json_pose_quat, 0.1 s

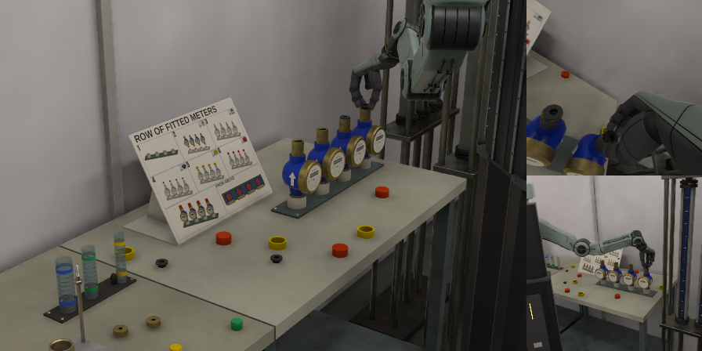R 11 -763 216, 0 -2 -100, 56 -83 2, 21, tips 20 35 149, 30 76 150, 8 75 150, -13 51 67. Base. Camera 753 1593 941, -17 -92 -37, -98 18 0
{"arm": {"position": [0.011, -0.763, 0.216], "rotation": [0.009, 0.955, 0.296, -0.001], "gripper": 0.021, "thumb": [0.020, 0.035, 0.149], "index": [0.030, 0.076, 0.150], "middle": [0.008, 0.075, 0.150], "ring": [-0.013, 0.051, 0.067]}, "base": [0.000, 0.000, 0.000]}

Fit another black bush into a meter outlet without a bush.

{"arm": {"position": [0.011, -0.763, 0.210], "rotation": [0.007, 0.955, 0.295, 0.000], "gripper": 0.007, "thumb": [0.020, 0.045, 0.147], "index": [0.030, 0.071, 0.149], "middle": [0.008, 0.071, 0.149]}}
